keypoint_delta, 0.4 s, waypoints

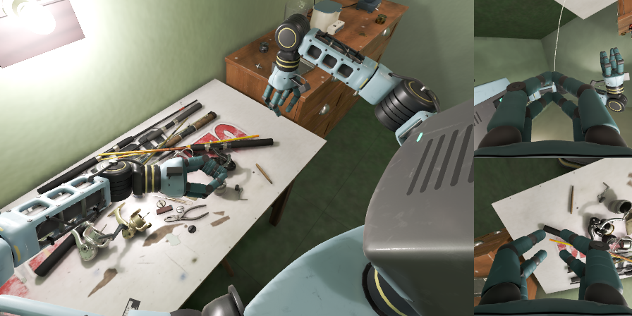R 146 505 608, 2 100 -3, -85 0 -52, 20, tips 19 -18 131, 19 18 131, -19 18 131, -19 -18 131. L -26 493 341, 94 25 24, -17 -28 95, 0, tips 19 3 130, 19 -7 131, -19 -6 130, -19 4 131. Camera 734, 2 78 63, 100 -3 0

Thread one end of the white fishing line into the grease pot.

R500500500504500502497500498t500501500i500500500m500500500r500500500 L497501513484484542494475544t500478486i500532477m500531478r500469477
